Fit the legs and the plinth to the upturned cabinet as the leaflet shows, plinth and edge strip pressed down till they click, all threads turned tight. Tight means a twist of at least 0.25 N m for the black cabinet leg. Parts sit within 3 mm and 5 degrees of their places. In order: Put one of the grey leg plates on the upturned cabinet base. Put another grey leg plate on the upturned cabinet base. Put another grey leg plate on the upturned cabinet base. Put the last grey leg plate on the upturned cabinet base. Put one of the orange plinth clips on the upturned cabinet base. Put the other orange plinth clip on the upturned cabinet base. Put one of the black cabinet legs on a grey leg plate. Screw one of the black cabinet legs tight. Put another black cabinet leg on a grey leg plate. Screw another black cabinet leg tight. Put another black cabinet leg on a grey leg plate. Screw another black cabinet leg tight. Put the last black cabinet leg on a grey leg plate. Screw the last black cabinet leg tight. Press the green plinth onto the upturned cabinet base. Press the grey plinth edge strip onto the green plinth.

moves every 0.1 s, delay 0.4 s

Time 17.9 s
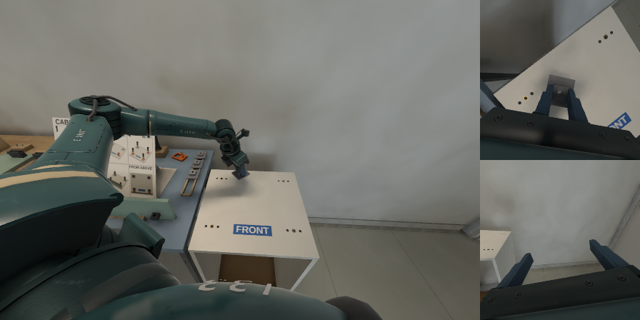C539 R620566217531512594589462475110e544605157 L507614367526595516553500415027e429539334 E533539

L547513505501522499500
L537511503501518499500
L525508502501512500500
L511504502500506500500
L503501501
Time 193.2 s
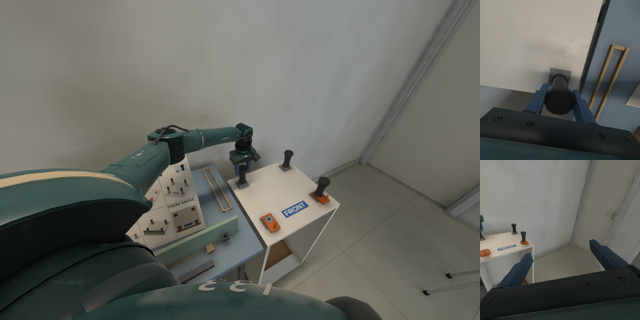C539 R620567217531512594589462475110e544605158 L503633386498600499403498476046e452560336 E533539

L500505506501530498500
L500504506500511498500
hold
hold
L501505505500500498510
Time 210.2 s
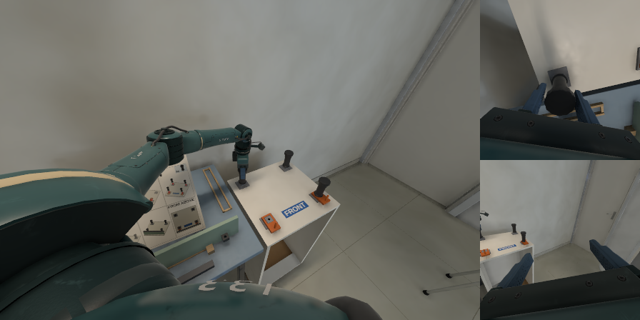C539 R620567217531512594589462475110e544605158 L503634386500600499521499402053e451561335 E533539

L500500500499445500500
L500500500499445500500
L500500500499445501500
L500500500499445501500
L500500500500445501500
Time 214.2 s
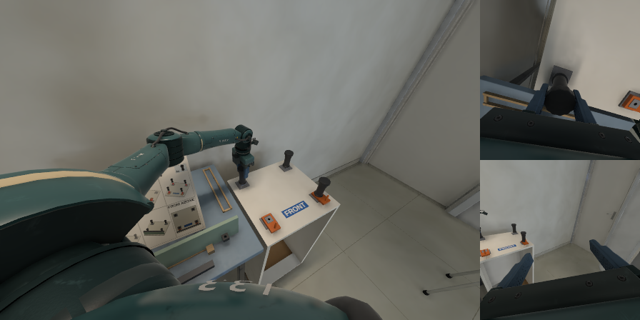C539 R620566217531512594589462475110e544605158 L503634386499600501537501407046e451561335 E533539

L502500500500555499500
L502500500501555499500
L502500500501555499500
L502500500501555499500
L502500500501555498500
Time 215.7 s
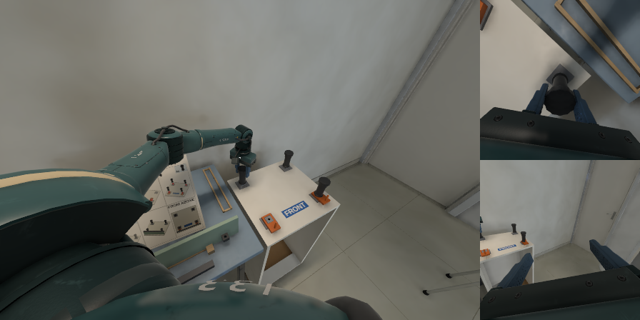C539 R620566217531512594589462475110e544605158 L503634386499600501418499557046e451560336 E533539

L500500500
L500500500500487500500
L500500500500466500500
L500500500500452500500
L499500500499447500500
L499500500499446500500
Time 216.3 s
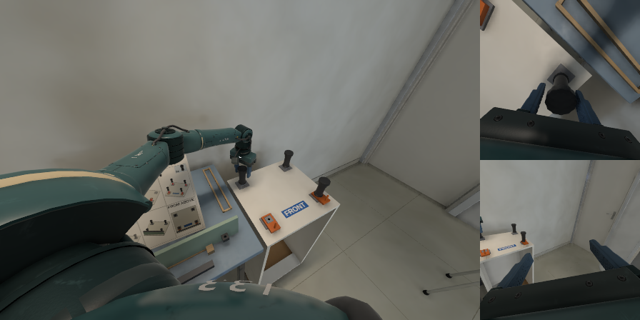C539 R620567217531512594589462475110e544605158 L503634386500600500417500555053e451560336 E533539

L500500500499446501500
L500500500499446501500
L500500500500446500500
L500500500500446500500
L500500499499447500500
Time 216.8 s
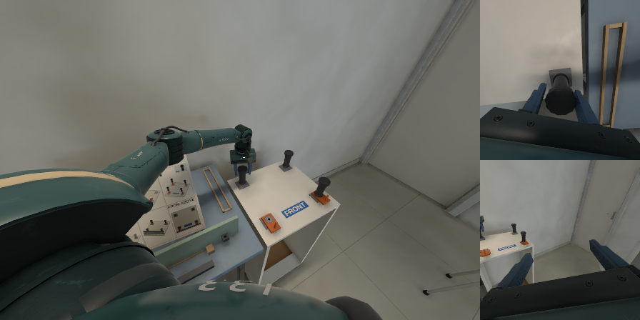C539 R620567217531512594589462475110e544605158 L503634386500600500405500469053e451561335 E533539

L500500500499446500500
L500500500499446500500
L500500500499446501500e500497500
L500500500499446501500
L501499500500446500500
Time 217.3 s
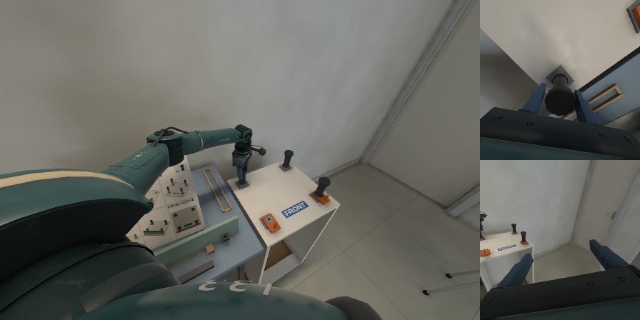C539 R620567217531512594589462475110e544605158 L503634386500600500476500403053e451562335 E533539

L500500500500447500500
L499500500499447501500
L500500500499446501500
L500500500499446500500
L500500500499446500500
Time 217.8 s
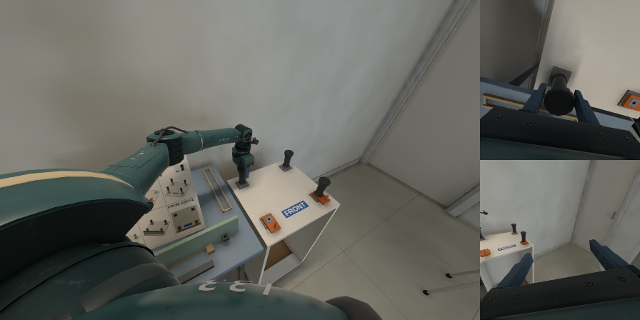C539 R620566217531512594589462475110e544605158 L503634386500600500569500428053e450561335 E533539

L499500500499446501500
L500500500499446501500
L500500500500447500500
L500500500500446500500
L500500500499446501500
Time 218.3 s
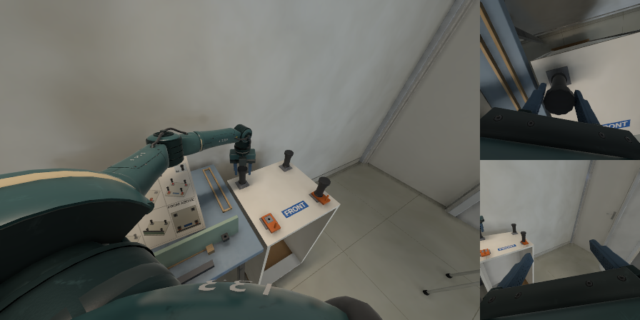C539 R620566217531512594589462475110e544605158 L503634386500600500598500520053e451562335 E533539

L500500500499446501500
L500500500499458500500
L500500500500480500500
L500500500500495500500
hold
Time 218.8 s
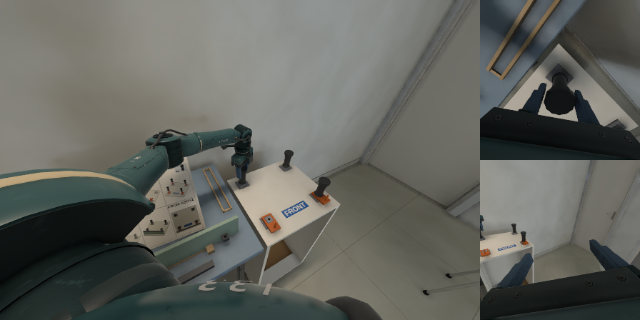C539 R620566217531512594589462475110e544605158 L503634386500600500535500594053e450563335 E533539

L500500500500500500484
hold
hold
hold
L500500500500512500500
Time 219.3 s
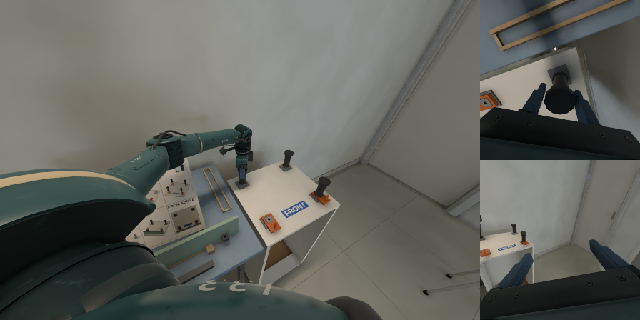C539 R620566217531512594589462475110e544605158 L503634386500600500508500600051e450564335 E533539

L500500500500533500500
L500500500501549500500
L500500500501553499500
L500500501501553499500
L500500501501553499500
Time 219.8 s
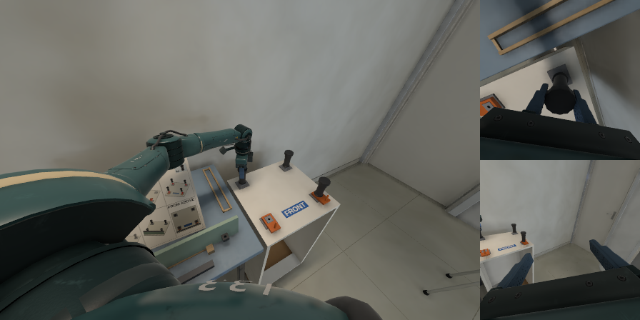C539 R620566217531512594589462475110e544605158 L503634386500600500530500595046e450563335 E533539

L501500501501553499500
L501500501501553498500
L501500501501553498500
L501500501501554497500
L502500501501554497500
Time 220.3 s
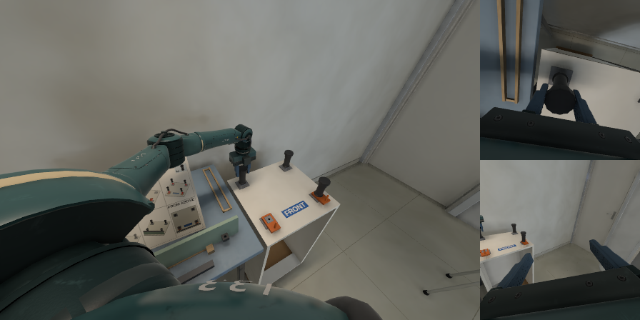C539 R620566217531512594589462475110e544605158 L503634386499600499596501527046e451562335 E533539

L502500501501554497500
L502500501500553497500
L502500501500553498500
L502500501500553498500
L502500500500554498500
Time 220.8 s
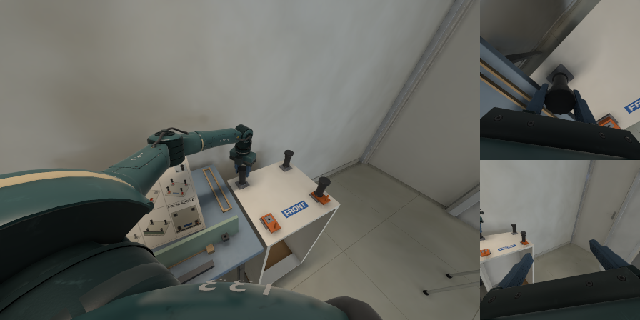C539 R620566217531512594589462475110e544605158 L503634386498600500575501434046e451562335 E533539

L502500500499554498500
L502500500499553498500
L502500500500553499500
L502500500500553499500
L502500500500553499500
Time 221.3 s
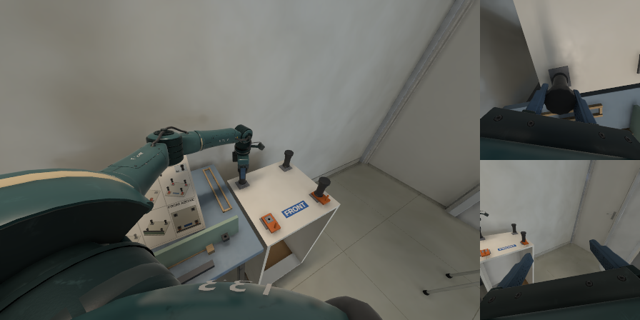C539 R620566217531512594589462475110e544605158 L502634386499600501486500401046e451561335 E533539

L502500500500554499500
L502500500501554499500
L502500500501553499500
L502500500501542499500
L502500500500521499500
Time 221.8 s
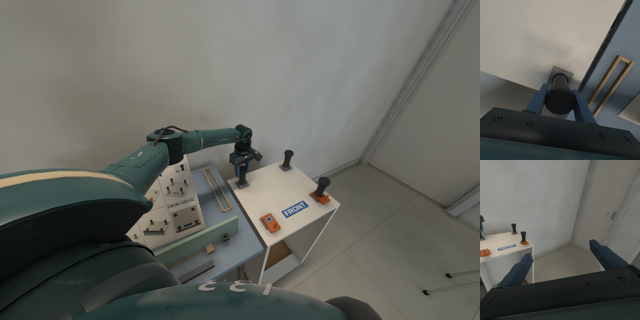C539 R620566217531512594589462475110e544605158 L503634386499600500409499458046e451560336 E533539

hold
hold
L501500500500502499516
hold
hold
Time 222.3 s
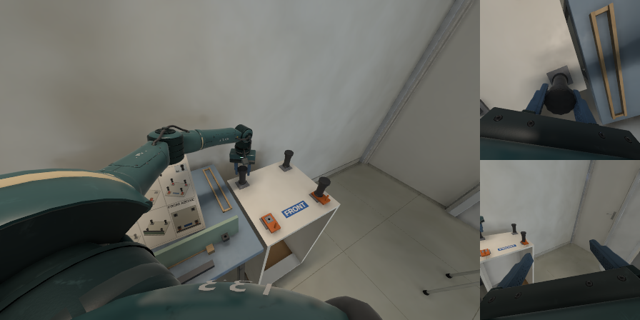C539 R620566217531512594589462475110e544605158 L503634386499600500401499513046e451560336 E533539

hold
hold
hold
hold
hold
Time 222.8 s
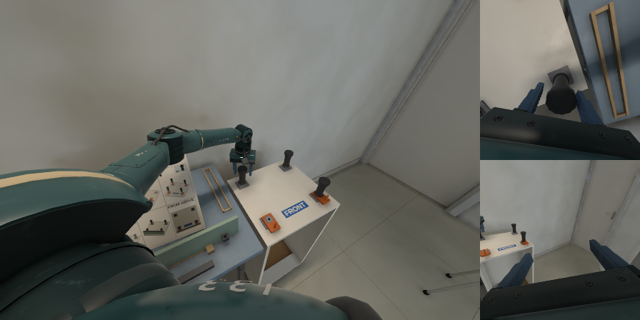C539 R620566217531512594589462475110e544605158 L503634386500600500401500515062e451560336 E533539

hold
L500500499
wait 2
L499500500
hold
L500493500
L500480500
L497470501500498500500
L492467500500495500500
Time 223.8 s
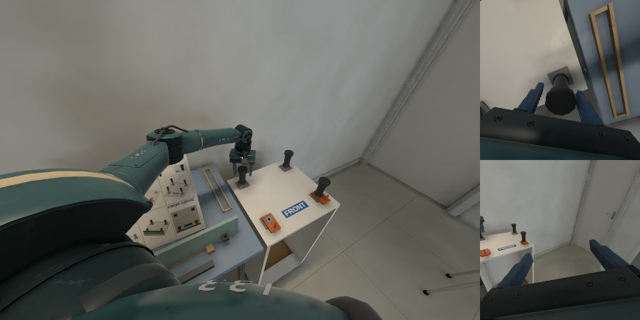C539 R620566217531512594589462475110e544605158 L503634386500600500401500515062e451560336 E533539

L480469500500489500500
L465474498500481500500
L453480497500476500500
L448485496499474500500
L448489494499474500500
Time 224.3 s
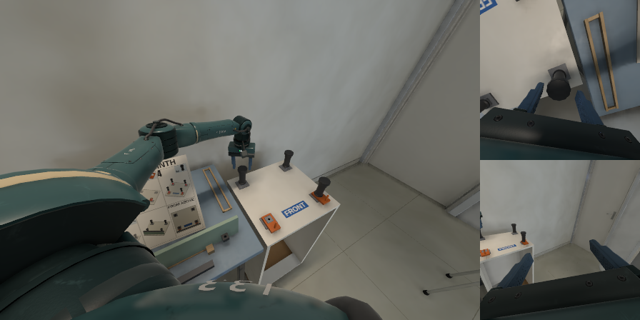C539 R620566217531512594589462475110e544605158 L500622386500600500400500509062e443554336 E533539

L448491493499474500500
L448493492500474500500
L448494491500474500500
L448495491499474500500
L448495491499474500500
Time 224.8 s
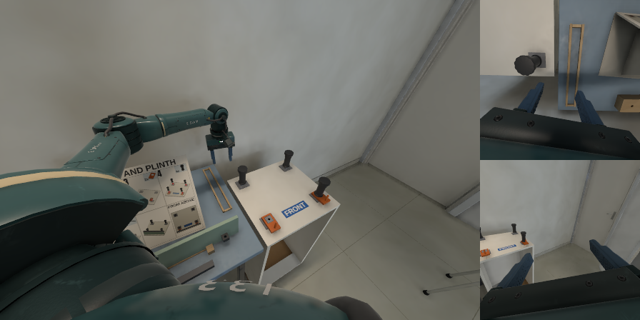C539 R620566217531512594589462475110e544605157 L474612383500600500407500464062e420549329 E533539

L448496489499474501500
L447497488500474501500
L448497488500474500500
L448497488499474500500
L449498487499474500500
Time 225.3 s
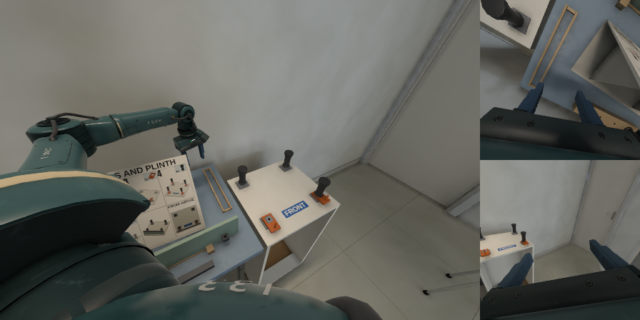C539 R620566217531512594589462475110e544605158 L446609378500600500436500424062e401544316 E533539

L448499486500473500500
L448499486500473500500
L448498486500473500500e486494476
L448499485500473500500e488496476
L449499484500474500500e490495478
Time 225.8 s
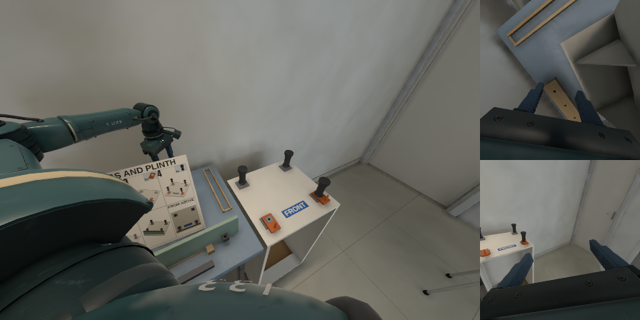C539 R620566217531512594589462475110e544605157 L418608370500600500480500402062e389538301 E533539

L449499484499474500500e492495480
L449500484500473500500
L449500483500473500500
L449500482500474500500
L450500483500473500500
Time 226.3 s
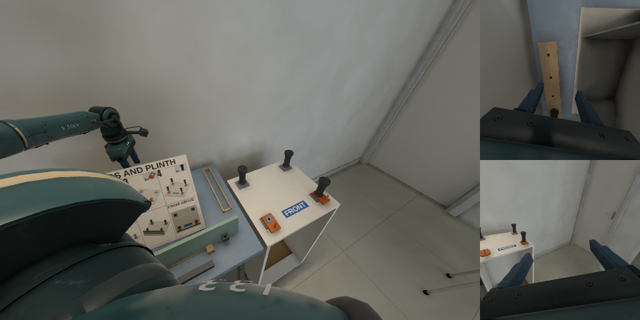C539 R620566217531512594589462475110e544605158 L390607362500600500530500405062e383535288 E533539

L452501483500474500500
L460501486500478500500
L470500489500484501500
L482500494500491501500
L492500497
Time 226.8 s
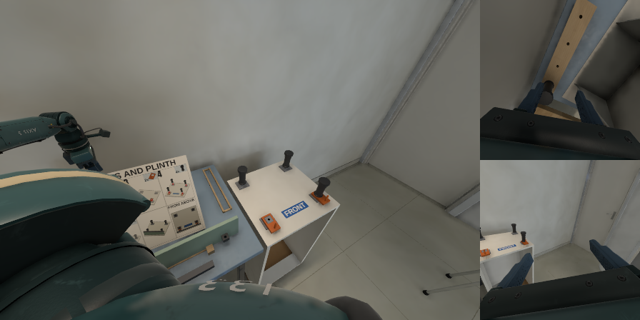C539 R620567217531512594589462475110e544605158 L363608352501600500573499432062e382534282 E533539

L498500499500499500500
hold
hold
hold
hold
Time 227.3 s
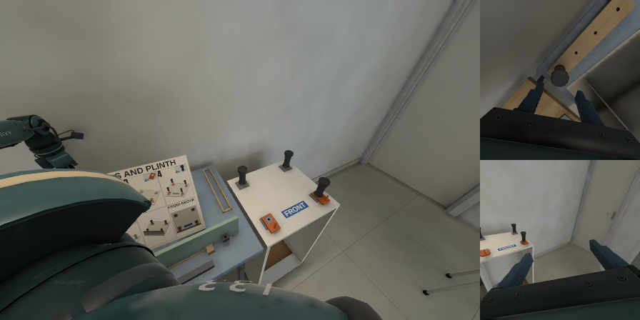C539 R620567217531512594589462475110e544605158 L351608348500600500586500449062e381534282 E533539

hold
L501500501
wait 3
L500511502
L501523503e502508509
L501529504e502512511
L501530504
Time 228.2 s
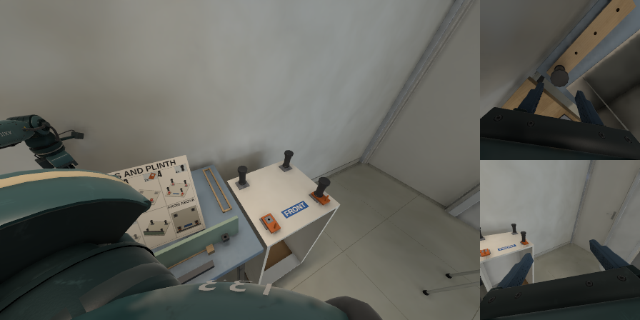C539 R620567217531512594589462475110e544605158 L351608348500600500586500449062e381534282 E533539

L501528503500501501500
L500526501
L500521500500500500500
L500518500
L499510500
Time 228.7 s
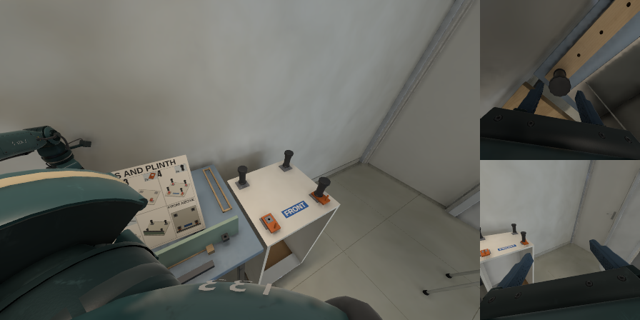C539 R620567217531512594589462475110e544605158 L352621350500600500586500448062e383538288 E533539

hold
hold
hold
hold
L500500500500500500460
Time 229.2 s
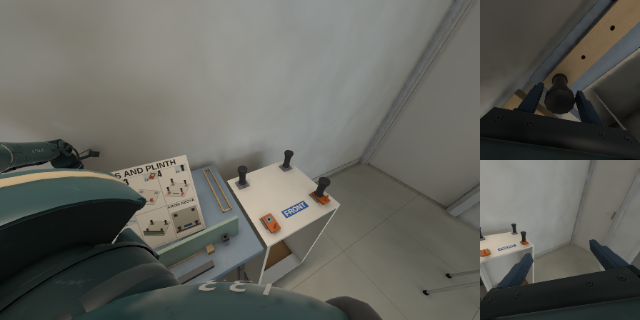C539 R620567217531512594589462475110e544605158 L352630350500600500585500448062e385540292 E533539

L500500500500500500460
L500500500500500500460
L500500500500500500460
L500500500500500500490
L500500500500500500490
L500500500500500500490
hold
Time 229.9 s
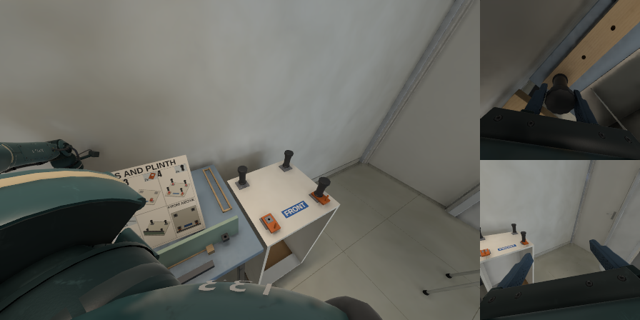C539 R620567217531512594589462475110e544605158 L352630350500600500585500448046e385540292 E533539

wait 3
L501487500
L503474500
L512470503500501500500
L525473508500502499500
L537477513499503500500
L546481516499503500500e500496498
L550485517500504500500e501500502
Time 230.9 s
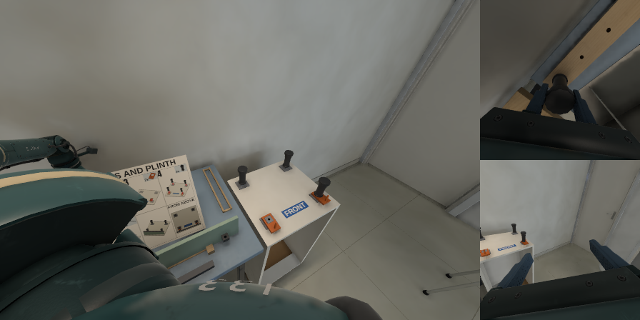C539 R620567217531512594589462475110e544605158 L353623350499600500585500448046e383537288 E533539

L551487517500504499500e502503506
L552488516500504499500
L551489516500504499500
L552491516499504500500
L552491515499504500500
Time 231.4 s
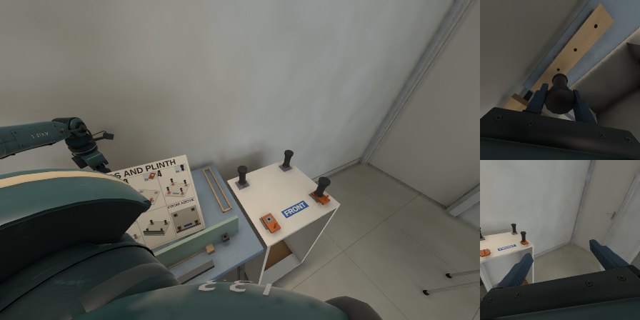C539 R620566217531512594589462475110e544605157 L375611358499600500582501443046e383535287 E533539

L553492514500504499500
L553493513500504499500
L553494513500504500500
L554495512500504500500
L554495510500504499500
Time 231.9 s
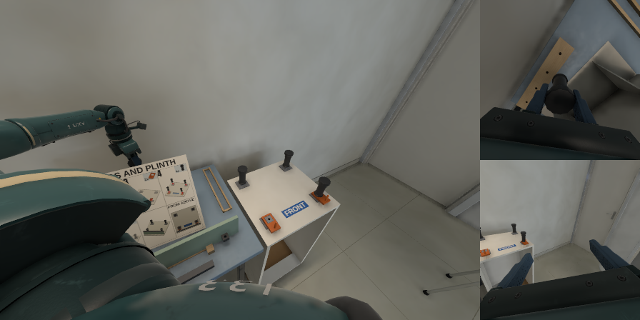C539 R620566217531512594589462475110e544605157 L403606367500600499578500437046e387537297 E533539

L555496509500504499500
L554497507500504500500
L555498506500504500500
L554499504500504500500e527504526
L554500502500504500500e528501524
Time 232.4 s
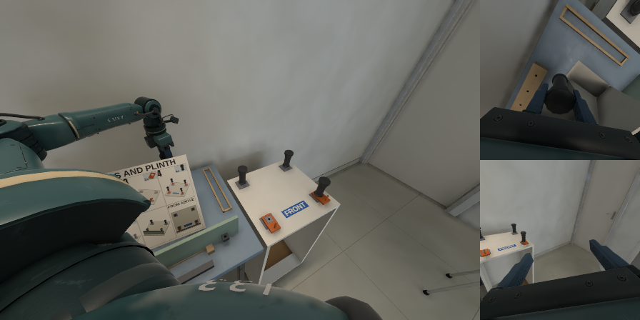C539 R620566217531512594589462475110e544605157 L432603374500600500573500431046e396542310 E533539

L555501499500504500500e531505523
L555503496500504500500e530507520
L554506492500504499500e530506518
L554506489500504499500
L552507485500504500500
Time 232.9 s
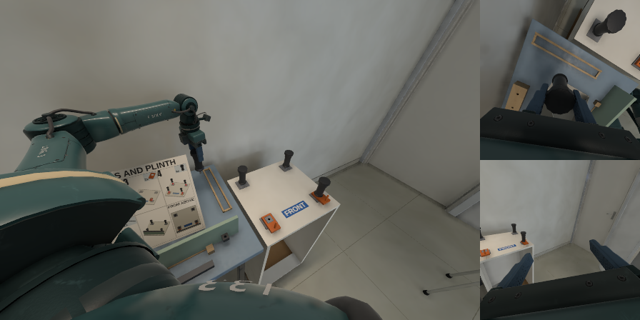C539 R620566217531512594589462475110e544605158 L462602376499600500567500426046e411545324 E533539

L550509481500504500500
L547511477500504500500
L546513472500504500500
L542514467500504500500
L538515464499504500500
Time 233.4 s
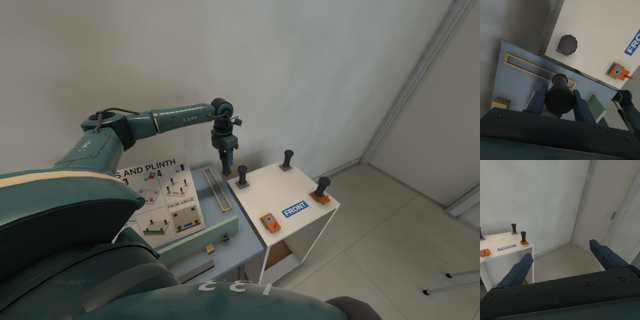C539 R620566217531512594589462475110e544605157 L491606371500600500561500421046e428548333 E533539

L534516460499504499500
L530517458500504499500
L525517457500504500500
L522516458500504500500e520509500
L516513466500503500500e516505500
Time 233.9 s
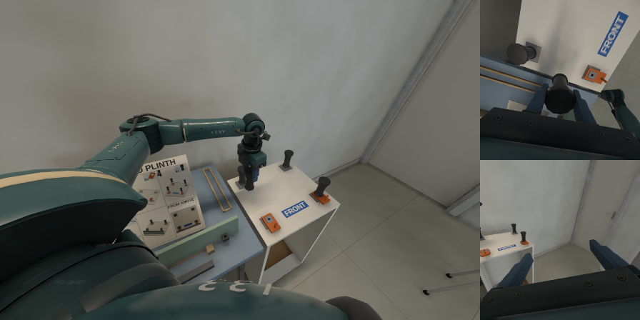C539 R620566217531512594589462475110e544605157 L514613354500600500555500417046e443554336 E533539

L510508476500502500500
L504504488
L501501496
hold
hold
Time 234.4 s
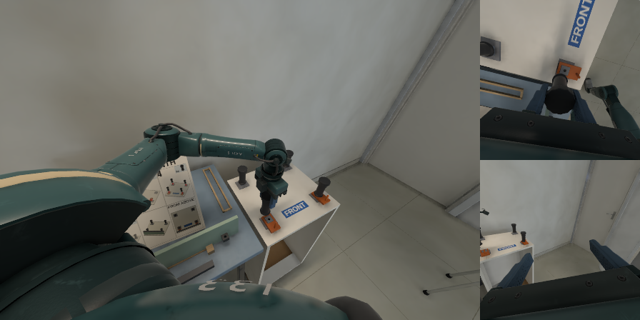C539 R620567217531512594589462475110e544605158 L525622333500600500550500413046e451558336 E533539

hold
L505502506
L510505511
L510508510
L506508506500500500500
L503506503
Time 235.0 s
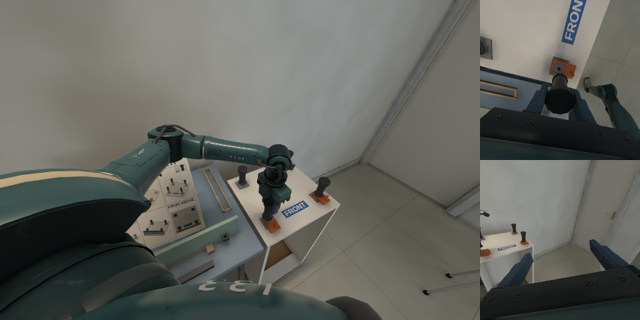C539 R620566217531512594589462475110e544605158 L526622332500600500549500413046e453559336 E533539

L501504501
L500504500
L499505500
L499506500
L500505500
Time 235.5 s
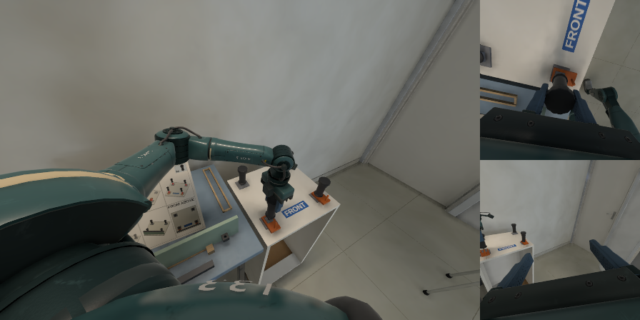C539 R620566217531512594589462475110e544605158 L530626336500600500549500413046e456560336 E533539

L500503500
L500501500
hold
hold
L500505500
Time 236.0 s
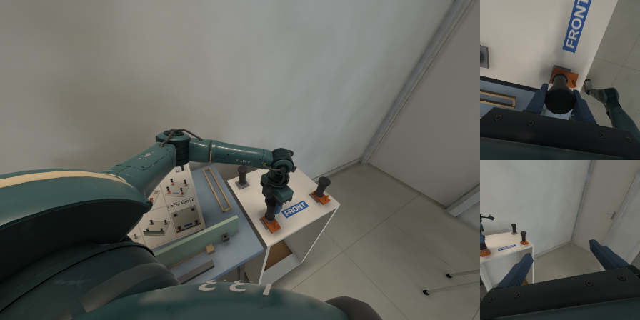C539 R620566217531512594589462475110e544605158 L530629335500600500549500413046e456561335 E533539

L500510500
L500512500
L500511500
L501506500
L501505502500503500500
L501505502500521500500
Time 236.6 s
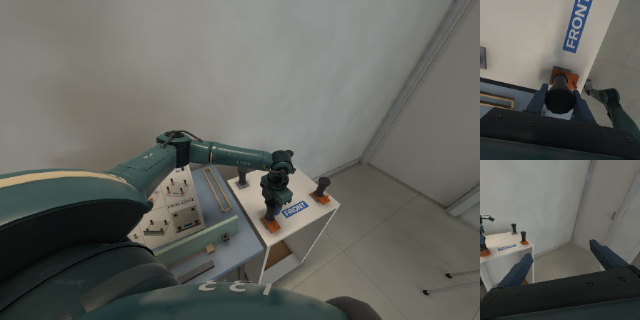C539 R620566217531512594589462475110e544605158 L530632335500600500549500413046e456563335 E533539

L501505502500540499500
L502505502500550499500
L502505503500552499500
L502505503500552499500
L502505503501552499500
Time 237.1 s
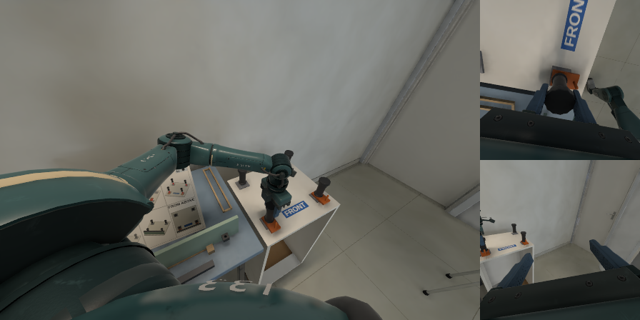C539 R620567217531512594589462475110e544605158 L530633335499600500530500404046e457562335 E533539

L502505503501552499500
L502505504501552499500
L502505504501552498500
L503505504501552498500e502495501
L503505504500551498500e503495501
